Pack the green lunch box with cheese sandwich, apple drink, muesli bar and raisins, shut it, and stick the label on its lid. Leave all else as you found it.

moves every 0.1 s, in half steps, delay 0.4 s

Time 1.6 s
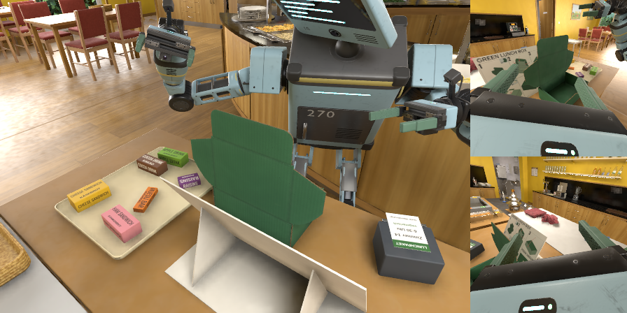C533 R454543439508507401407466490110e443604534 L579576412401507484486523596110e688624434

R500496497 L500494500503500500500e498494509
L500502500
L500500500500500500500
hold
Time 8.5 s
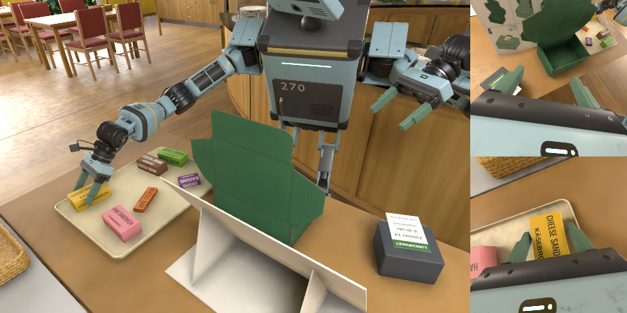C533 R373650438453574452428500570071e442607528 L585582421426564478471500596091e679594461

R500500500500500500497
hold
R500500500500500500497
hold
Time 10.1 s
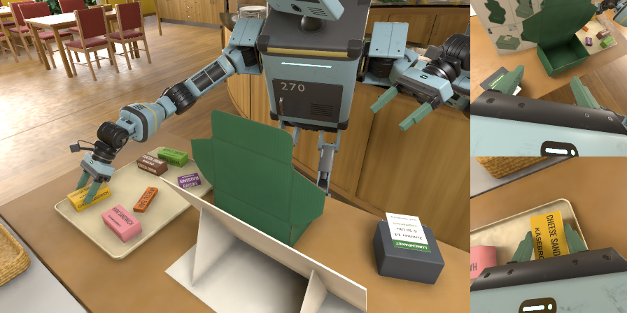C533 R374650438453574452428500570056e442607528 L585582421426564478471500596091e679594461

R527408509
R558426519500498500500
R583452529
R593472530
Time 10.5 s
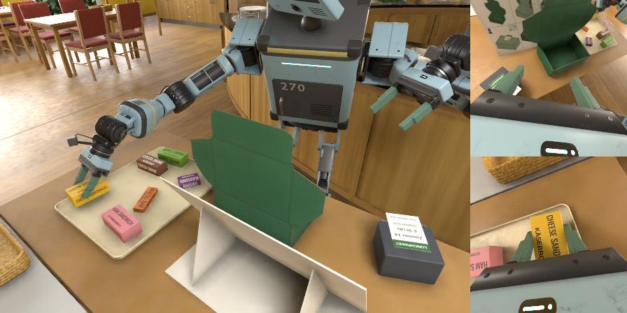C533 R374640438453574452428500570056e439604530 L585582421426564478471500596091e679594461

R600484530501498498500e495528545
R602486531e499526538
R601486532500498500500
R602484531500498500500
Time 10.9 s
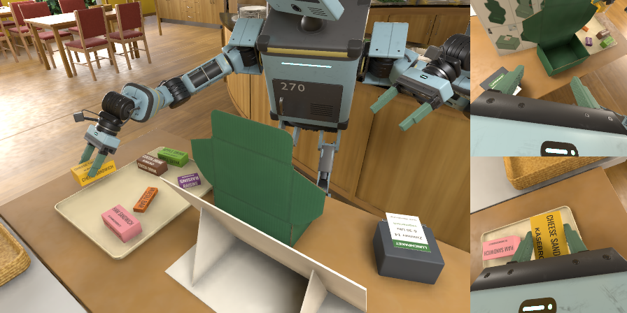C533 R387626442453574452428500569056e435606541 L585582421426564478471500596091e679594461

R604486532501498498500
R602486531501498498500
R600488530500498500500
R602486531500496500500e492488502
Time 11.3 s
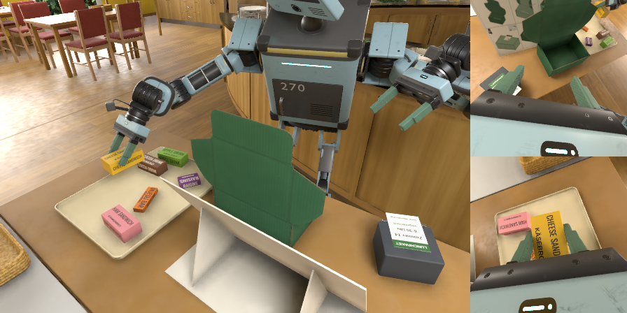C533 R409623449454574451427500568056e435611548 L585582421426564478471500596091e679594461

R604486527e484466496
R604486520501498498500e486460480
R607490506e496462459
R608496492501498498500e505464438
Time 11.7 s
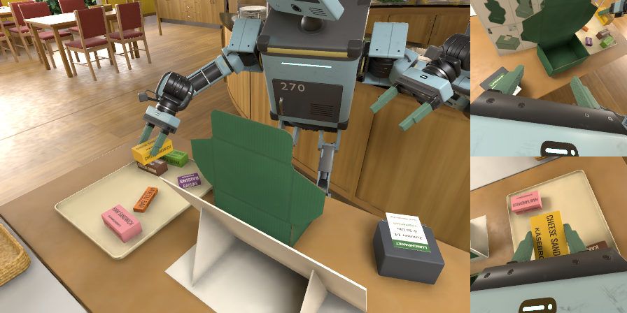C533 R431619456455574450426500567056e435611550 L585582421426564478471500596091e679594461

R605498473501496498500e514464423
R600502458501496498500e525462411
R593504445e534458409
R587508437501498498500e540452410
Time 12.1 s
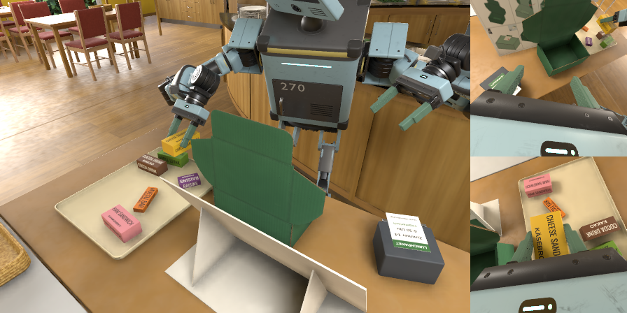C533 R453617459455574450425500566056e434603542 L585581421426564478471500596091e679594461

R585508431e545446413
R584508433500496500500e551444419
R584508433e560448424
R583508432499496497500e567466430
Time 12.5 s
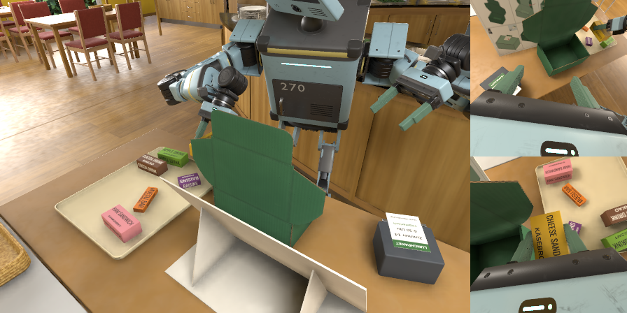C533 R474617450457574449424500565056e441594522 L585581421426564478471500596091e679594461

R583508432
R583510432500498500500
R583510432500496500500
R581508435
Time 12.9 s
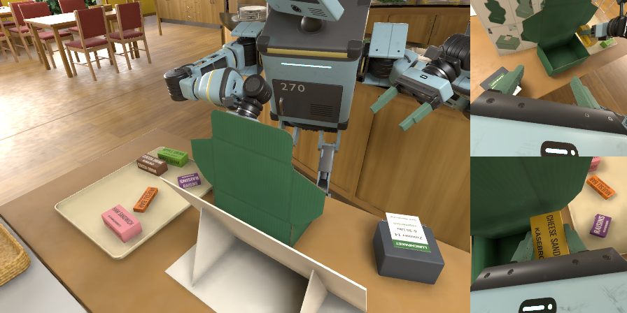C533 R492620435457574448423499563056e454584505 L585581421426564478471500596091e679594461

R567506446
R551504460500498500500 L500500500
R528502475
R510502490
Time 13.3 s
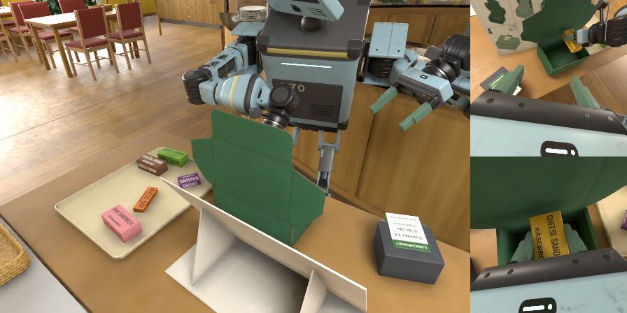C533 R509621420458574448421499562056e472584493 L585582421426564478471500596091e679594461

hold
hold
R500502500
R494518494
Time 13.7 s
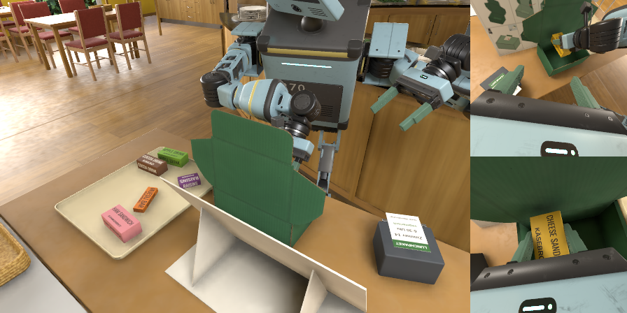C533 R519622412459574447421499561056e481584490 L585582421426564478471500596091e679594461

R487540490
R485560489
R491570492
R497576498
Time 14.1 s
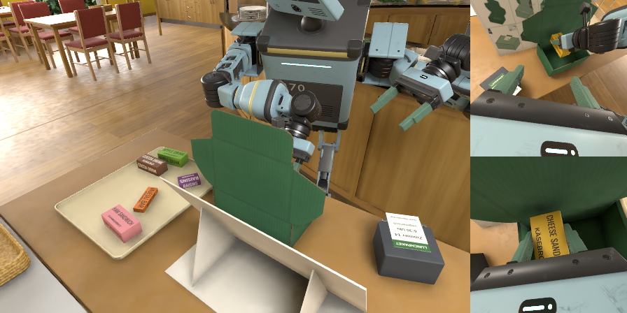C533 R519623412459574447421500561056e481585490 L585582421426564478471500596091e679594461

R500572500
R500558500
R500542500
R502532501
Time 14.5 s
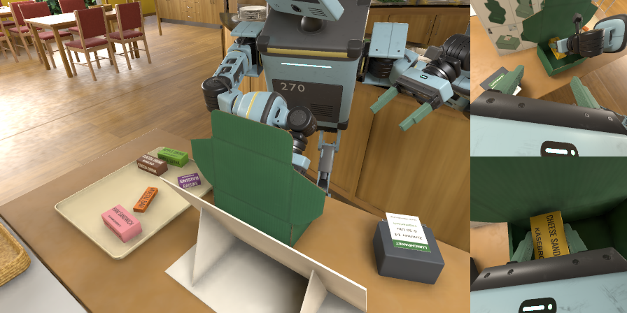C533 R516636410459574447421500561056e481593491 L585582421426564478471500596091e679594461

R500526500
R500514500
R499506502500500500514
hold
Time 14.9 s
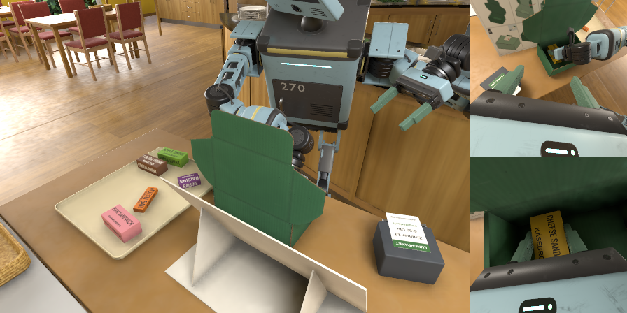C533 R516648410459574447421499561056e483598492 L585582421426564478471500596091e679594461

R500502500
hold
hold
hold
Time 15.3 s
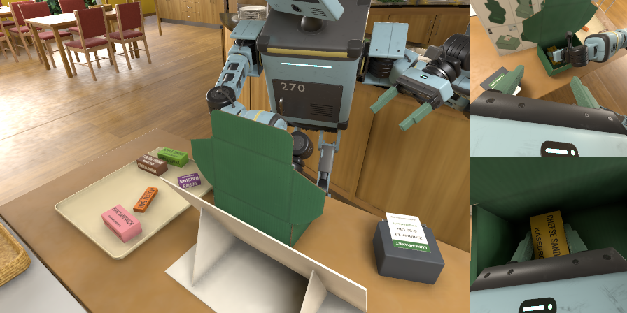C533 R516651411459574447421499561067e483599492 L585582421426564478471500596091e679594461

R501476503
R501450505
R503424506499502497500
R500412512499504497500e485452494
R483414530500512500500e476448498
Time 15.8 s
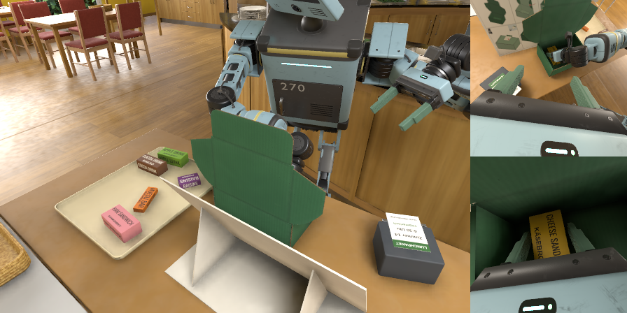C533 R516651410459574447421499561070e483598492 L585582421426564478471500596091e679594461

R462426547500522500500e463444504
R442454561500530500500e456444509
R432476567502534501500e452444516
R428490570503536499500e451442521
